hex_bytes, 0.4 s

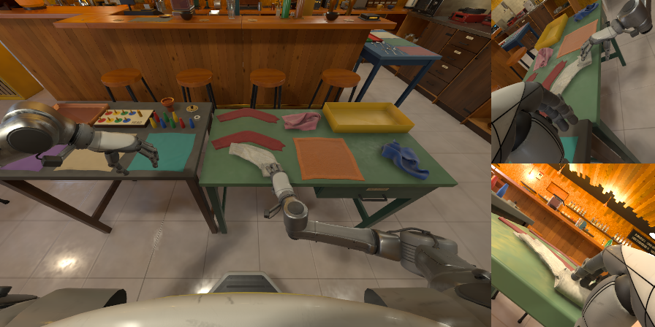R 115 615 415, -8 81 58, -12 -59 80, 100, tips 9 -7 134, 25 110 136, 6 109 135, -12 110 132. L -342 415 330, 0 100 0, -87 0 -50, 69, tips 12 -8 134, 25 -94 135, 7 -93 135, -11 -94 131. Base. Head 0 50. Camera 1415, 0 77 64, 100 0 0

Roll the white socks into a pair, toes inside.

83173084F63F78787314D7FC82B8018027DE8008017DF8007FF7DE80080080080080080080054E800800800800800800800800800800800800800800800800800
